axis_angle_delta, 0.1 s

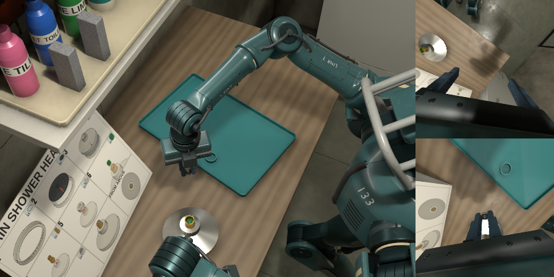R 514 -57 106, 0 0 -100, -94 -34 0, 15. L 471 332 261, 0 0 -100, 0 100 0, 110. Base. Camera 382 638 1221, 7 -58 -81, -99 -10 -1

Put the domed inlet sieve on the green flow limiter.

right position: -0.7 5.5 0.9; rotation: 0.94 -0.33 0.03 0.2; gripper: 0.0
left position: 0.0 0.0 0.0
base: 0.0 0.0 0.0
